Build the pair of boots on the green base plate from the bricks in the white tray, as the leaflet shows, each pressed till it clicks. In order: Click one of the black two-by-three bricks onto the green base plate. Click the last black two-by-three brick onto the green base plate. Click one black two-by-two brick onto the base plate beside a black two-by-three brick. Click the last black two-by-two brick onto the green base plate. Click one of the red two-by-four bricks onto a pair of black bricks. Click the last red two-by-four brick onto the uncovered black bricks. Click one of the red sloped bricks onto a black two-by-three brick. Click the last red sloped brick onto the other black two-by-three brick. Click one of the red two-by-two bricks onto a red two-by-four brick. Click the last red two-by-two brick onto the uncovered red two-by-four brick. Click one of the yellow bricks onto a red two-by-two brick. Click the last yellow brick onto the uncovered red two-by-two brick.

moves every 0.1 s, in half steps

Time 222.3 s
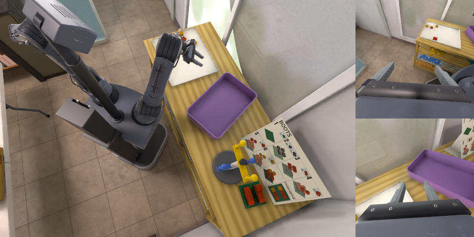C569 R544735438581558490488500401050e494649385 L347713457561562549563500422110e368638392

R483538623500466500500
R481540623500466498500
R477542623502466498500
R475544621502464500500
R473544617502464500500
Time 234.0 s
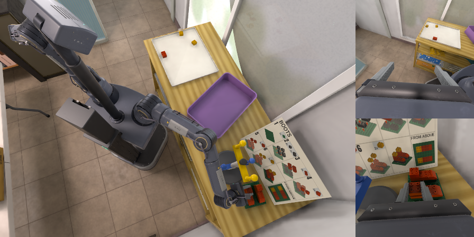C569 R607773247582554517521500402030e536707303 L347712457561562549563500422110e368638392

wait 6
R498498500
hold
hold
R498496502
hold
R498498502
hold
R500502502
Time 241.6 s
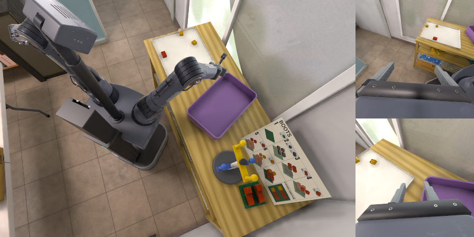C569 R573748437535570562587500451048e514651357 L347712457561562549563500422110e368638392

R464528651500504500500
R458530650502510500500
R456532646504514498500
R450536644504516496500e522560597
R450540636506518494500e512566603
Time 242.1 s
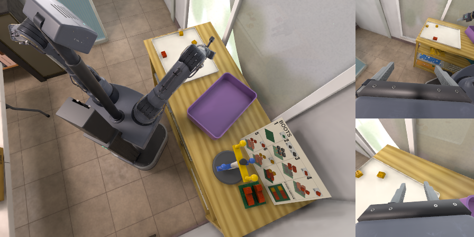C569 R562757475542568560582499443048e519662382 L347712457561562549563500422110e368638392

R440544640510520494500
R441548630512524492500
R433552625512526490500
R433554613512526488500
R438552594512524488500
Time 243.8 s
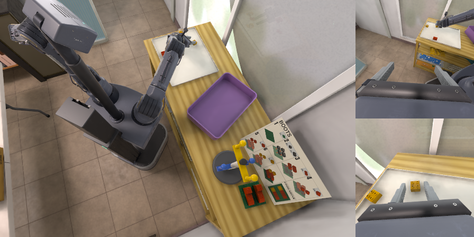C569 R537777518568552552561500421048e501698426 L347713457562562549563500422110e368638392

hold
hold
R512506506502500500500
R523514517
R527526519
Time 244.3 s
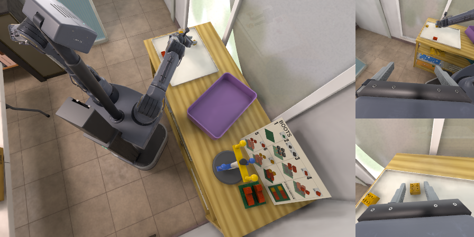C569 R541779521568551552561500421048e502701426 L347713457562562549563500422110e368638392

R521532515
R512532506
R506524502e504528502
R502512498
hold
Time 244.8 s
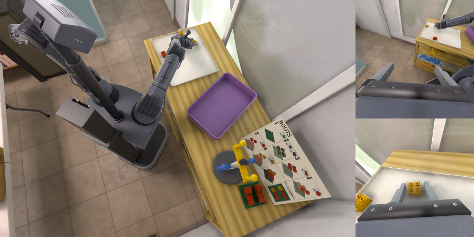C569 R543785522568551552561500421048e502709428 L347713457562562549563500422110e368638392

hold
R500496498500500500460
R500496498500500500460
R500498500500500500460
R500498498500500500460
hold
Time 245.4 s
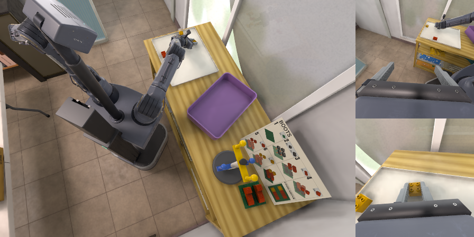C569 R543785523568551552561500421030e502709428 L347713457562562549563500422110e368638392

hold
hold
hold
R498478498
R498454496
R498438496
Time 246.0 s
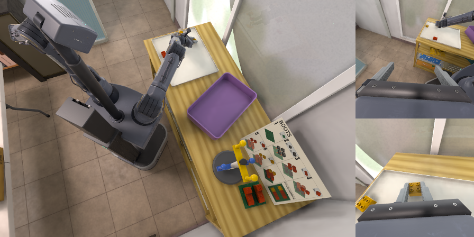C569 R543779522568551552561500421030e502706427 L347713458562562549563500422110e368638392

R500436490
R507434472500500502500
R518432447498502504500e530424457
R536430413496504504500e543408436
R545426386496504506500
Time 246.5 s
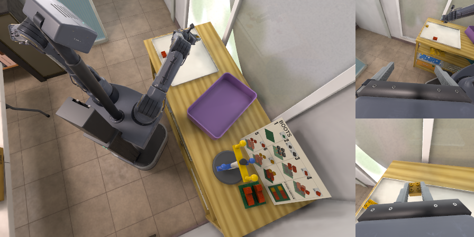C569 R547762509568554551560500420030e508688418 L347713458562562549563500422110e368638392

R549428368496504508500
R552430360496504508500
R552436354496506506500
R550440352496506506500
R548446352496504506500
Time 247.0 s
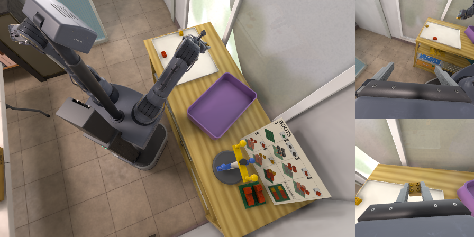C569 R559746474566559547557501418030e514662390 L347713457562562549563500422110e368638392

R548448346496504506500
R542456344496506504500
R538460341496506504500
R532464343496506504500
R529468339498506504500
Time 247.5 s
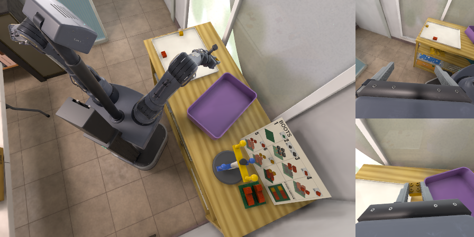C569 R569735434566563542554500416030e508648359 L347713457562562549563500422110e368638392

R521472337498508504500
R515478336498508502500
R509482336498510502500
R501486336498510502500
R495486336500512500500
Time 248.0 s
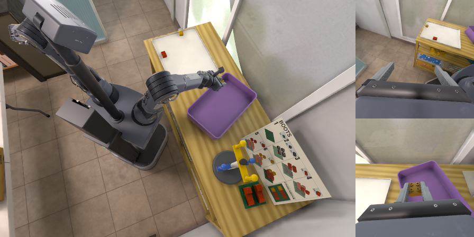C569 R572730392568564536547500412030e489642334 L347713457561562549563500422110e368638392

R491488335500512498500
R486492339500512496500
R483492337502514496500
R480492341502516494500
R481490333502518492500
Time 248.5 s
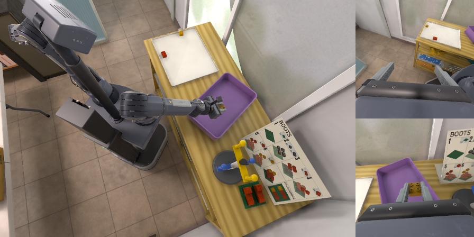C569 R567727350574560529536501407030e465644318 L347712457562562549563500422110e368638392

R480488341502516490500e422530457
R483486337502518490500e427532463
R483486337502520488500
R485486335502520488500
R489488333502518488500
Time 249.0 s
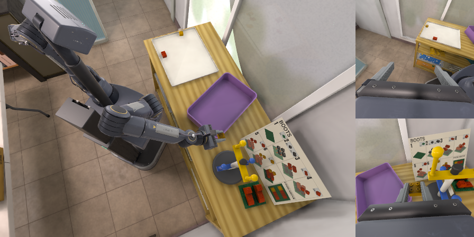C569 R562724307584551518521501402030e447653307 L347712457562562549563500422110e368638392

R493490336502518488500
R501496338500518488500
R509502336500518488500e514534453
R521512339500516492500e534536445
R532520341500516494500
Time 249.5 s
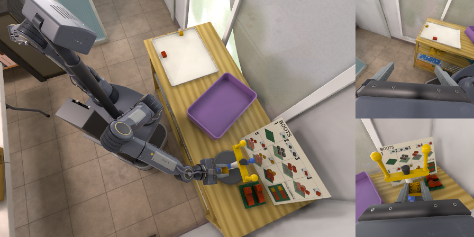C569 R563725265590543507507501400030e448662295 L347712457562562549562500422110e368638392

R548536348500512498500e575550435
R564550362498508502500e599554438
R585566387498502506500e616566441
R600580414498498508500e630578449
R612592450498490510500e636592459
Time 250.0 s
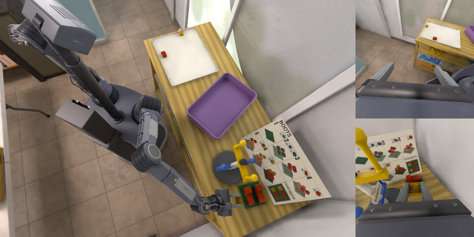C569 R582742235589546505505501400030e473679279 L347712457562562549562500422110e368638392

R615594485498484510500e625600473
R604588514500482508500e607596484
R585574531500484504500e584580497
R561552534500486502500
R541534526498490502500
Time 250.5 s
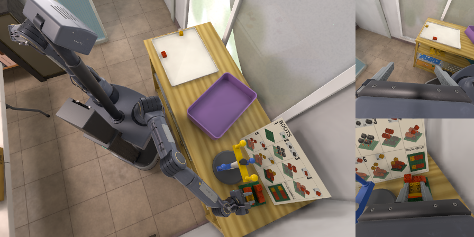C569 R604761239584551517520501402030e498701276 L347712457561562549563500422110e368638392

R519514515
hold
R500496502500500500500
hold
hold
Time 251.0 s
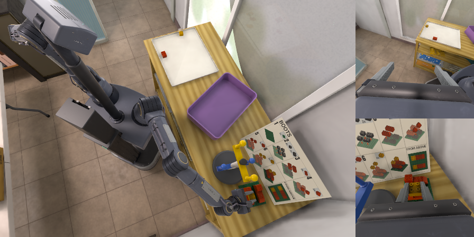C569 R606763240584551518521500402030e501703276 L347712457561562549563500422110e368638391

hold
hold
R498496504
R496496506
hold
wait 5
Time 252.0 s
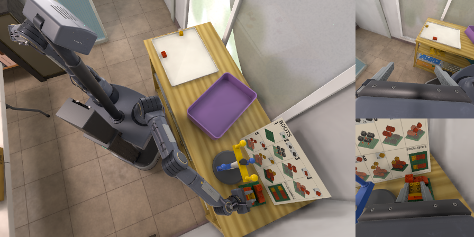C569 R605762240584551518521500402030e500703276 L347712457561562549563500422110e368638391

R510504510
R523510521
R535514533
R539516538
R533514531
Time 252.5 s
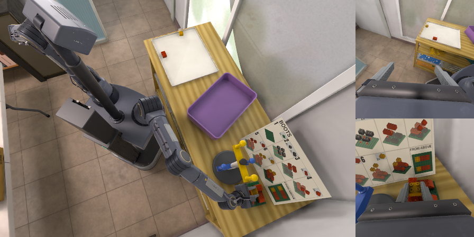C569 R613766246584551518521501402030e504704277 L347712457561562549563500422110e368638391

R523510523
R512504512
hold
hold
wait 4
R508498504
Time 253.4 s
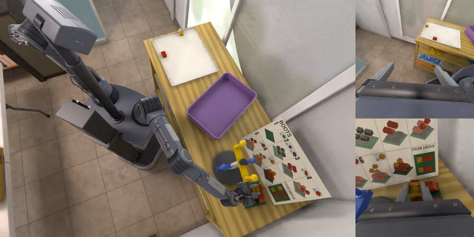C569 R615767248584551518521500402030e506705278 L347712457561562549563500422110e368638391

R518498507498500500500
R528500509
R530502509
R526504507
R518502507
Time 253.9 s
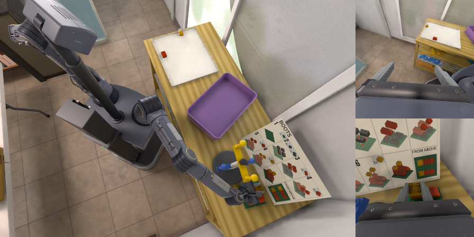C569 R621768250584552518521500402030e512709281 L347712457561562549563500422110e368638391

R510500504
R504502502
hold
hold
R498500502
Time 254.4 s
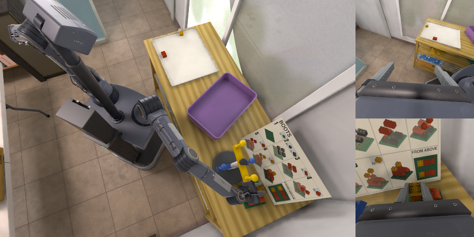C569 R623769250584552518521500402030e513710281 L347712457561562549563500422110e368638391

hold
R500502502
R500502502
hold
R498502502
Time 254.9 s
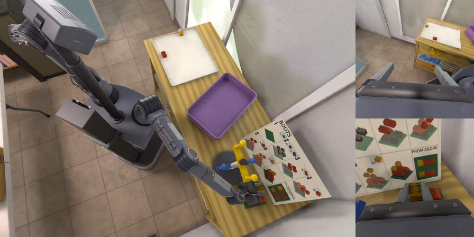C569 R623769250584551518521500402030e513711281 L347712457561562549563500422110e368638391

R498504502
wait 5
R498508502
R498512502500500504500
R498518502
R498524502500500506500
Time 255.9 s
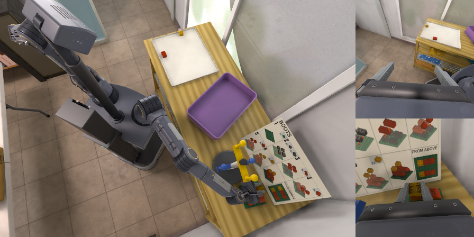C569 R623769250584551518521500402030e513712281 L347712457562562549563500422110e368638392

R498530502
R496534502
R496534502500498508500
hold
hold
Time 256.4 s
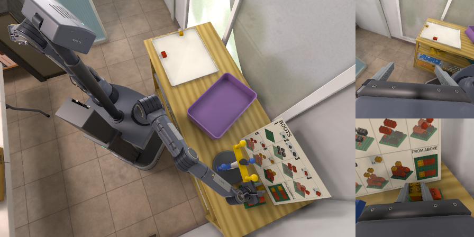C569 R623769250584551518521500402030e514712281 L346713457562562549563500422110e368638392

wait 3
R496538502500500510500
R496540502
R496544502
R496550502500500512500
R496552502
R496556502
hold
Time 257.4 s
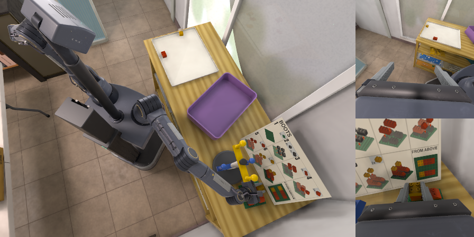C569 R623769250584551518521500402030e515713282 L346713457562562549563500422110e368638391

hold
hold
hold
hold
R498530502500500506500
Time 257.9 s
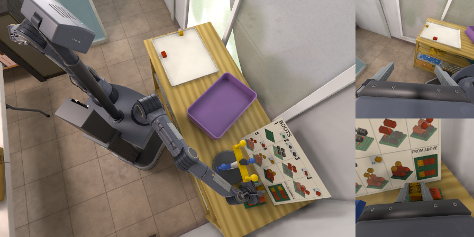C569 R623769250584551518521500402030e515713282 L346713457562562549563500422110e368638391

R498506502500500502500
R500502502500500502500
hold
R498500502500500500500
hold
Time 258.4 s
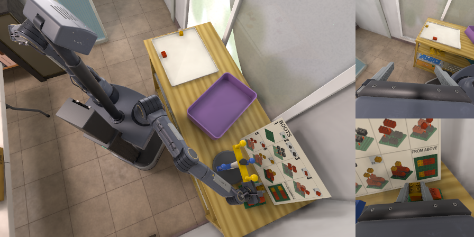C569 R623769250584551518521500402030e513711281 L347712457561562549563500422110e368638391

hold
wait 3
R500498502
R500494502
hold
hold
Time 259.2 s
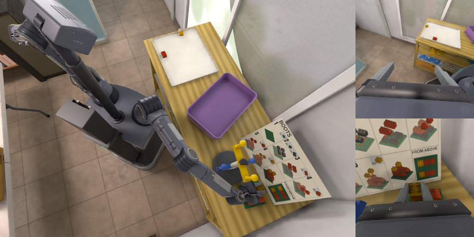C569 R623769250584551518521500402030e513711281 L347712457561562549563500422110e368638391

R500498502
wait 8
R498500502
R498502502
R498504500
hold
R500502502
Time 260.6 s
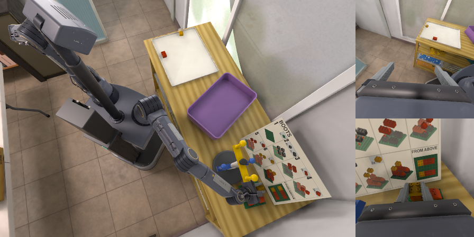C569 R623769250584551518521500402030e513712281 L347712457561562549563500422110e368638391

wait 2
R498506502500500502500
R498512502
R498518502498500504500
R498524502
R498528502
R498530502500498506500
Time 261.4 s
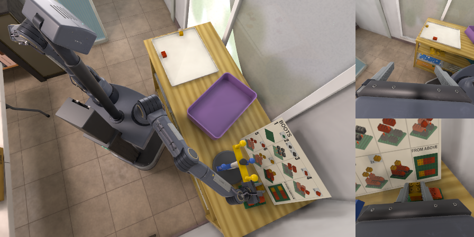C569 R623770250584551518521500402030e514712281 L346713457562562549563500422110e368638392

hold
hold
hold
R498516502500500502500
R500502502500500500514
R500500502
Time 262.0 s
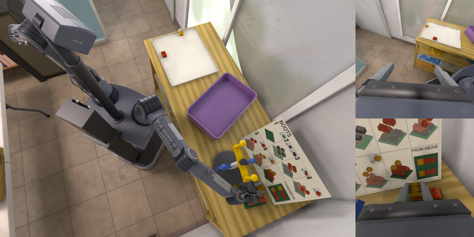C569 R623770250584551518521500402030e514712281 L347713457562562549563500422110e368638392

hold
hold
hold
hold
R478494497
R456490492
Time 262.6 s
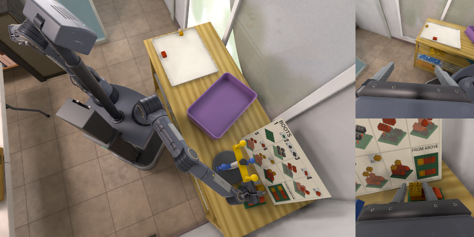C569 R622771250584551518521500402044e513711281 L347712457561562549563500422110e368638391

R440484488
R438482489
R431478485500498500500
R423472485500496500500
R401456482500494500500
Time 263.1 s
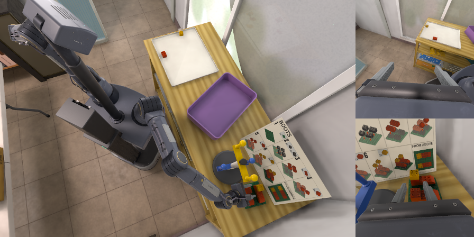C569 R605766246584551519522500402044e498701276 L347712457561562549563500422110e368638391

R379438483500492502504
R360418492500488500500
R357408514500484498506
R364398541500480498500
R377390571502476498500
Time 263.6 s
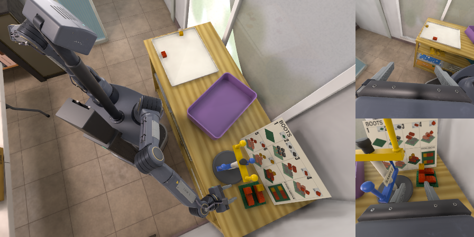C569 R571745247582551527532499405050e473679279 L347712457561562549563500422110e368638391

R402392602502472496500
R425398627502468496500
R452410652504462496500
R473422667504458498500
R495440674502456500500e503444566
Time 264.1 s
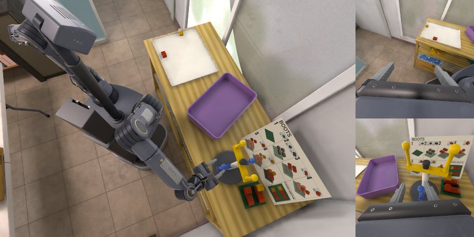C569 R554721279572548550557499418050e462657299 L347712457561562549563500422110e368638391

R511450683500454500500e517452563
R521464683500454500500e530462555
R527476683500454502500
R531484681500456502500
R531490677498458502500
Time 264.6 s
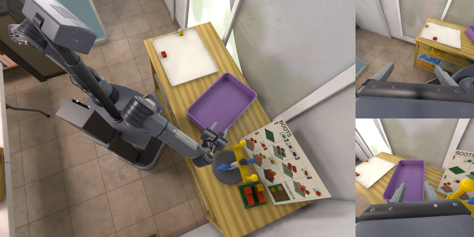C569 R559713325547550573584500446050e470647313 L347712457561562549563500422110e368638392

R529496681498460502500
R525502679496464502500
R519504677496468500500
R515506683496468500500
R505510676496472500500
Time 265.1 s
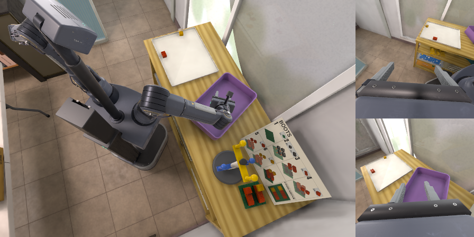C569 R565714371522553582597500475050e484643325 L347712457561562549563500422110e368638392

R499514678496476502500
R491518678496480502500
R485520678496480500500
R479522673496482498500
R473526671496486498500
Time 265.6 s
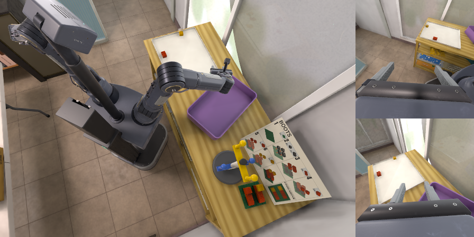C569 R562719416505557582600500494050e497643347 L347712457561562549563500422110e368638392

R469532671496488500500e523514615
R465536671496488500500e519522625
R461542671498488500500
R457546664498490498500
R456552658500492498500
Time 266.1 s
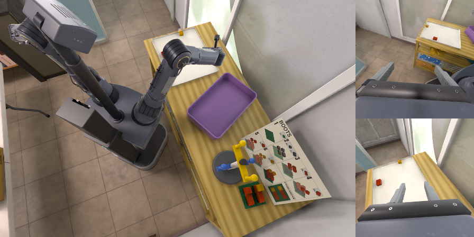C569 R553730459496560580600501505050e502649378 L347713457561562549563500422110e368638392

R453558660500492498500
R452566656502494498500
R446570654502494500500
R442576648504494500500
R440578642506496498500
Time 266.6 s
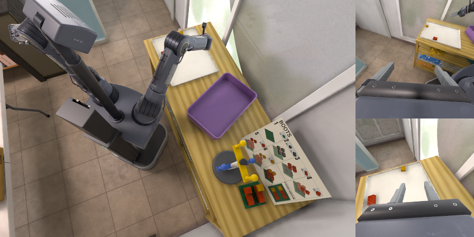C569 R540748499490560579599501512050e502667406 L347713458561562549563500422110e368638392

R436584638508496498500
R431586631508498500500
R425586621508498500500
R426578607508500500500
R436562585508500500500
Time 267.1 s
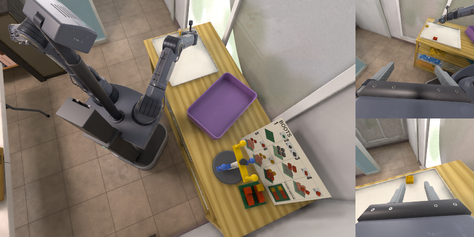C569 R522771531488556582599500515050e497694426 L347713458561562549563500422110e368638392

R452544560508500500500
R475522533
hold
hold
hold
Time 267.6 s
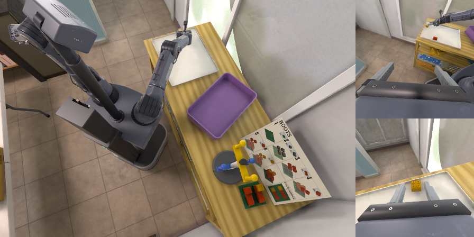C569 R515777540487553584599500515050e495705430 L347713457562562549563500422110e368638392

hold
hold
hold
R500498496
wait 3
R502502512
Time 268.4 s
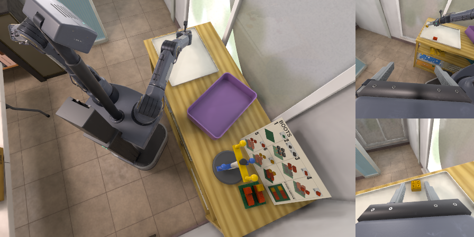C569 R515777540488553584599500515050e495705430 L347713457562562549563500422110e368638392

R501510526502502500500
R499524530
R499530522
R500530512
R500522502
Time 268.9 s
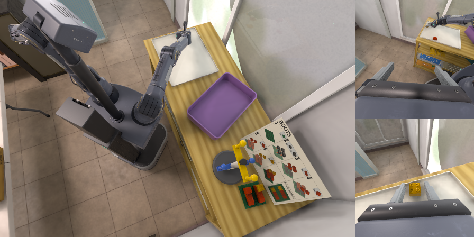C569 R515784546488553584599500514050e494717432 L347713458562562549563500422110e368638392

R500510498
hold
R500498498
R500500498500500500460
R500498498500500500460
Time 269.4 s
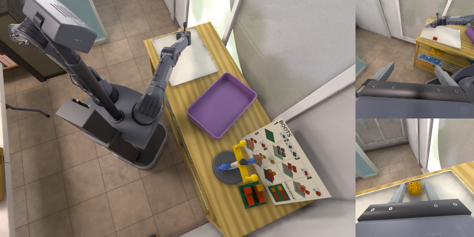C569 R515785546488553584599500514050e494719432 L347713457562562549563500422110e368638392

R500498498500500500460
hold
R500498496500500500460
R500498496500500500469
hold
hold
